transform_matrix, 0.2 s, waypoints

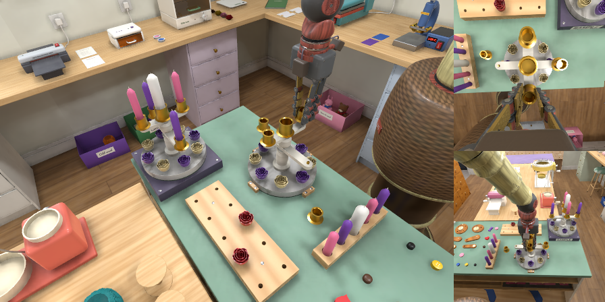R 461 199 199, 1 0 -100, 78 -63 1, 28. Camera 468 812 639, 25 -67 -70, -96 -28 -7
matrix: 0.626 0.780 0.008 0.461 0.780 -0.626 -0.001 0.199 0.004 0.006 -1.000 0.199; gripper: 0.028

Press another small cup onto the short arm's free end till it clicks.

matrix: 0.626 0.780 0.006 0.462 0.780 -0.626 0.000 0.199 0.003 0.005 -1.000 0.198; gripper: 0.019
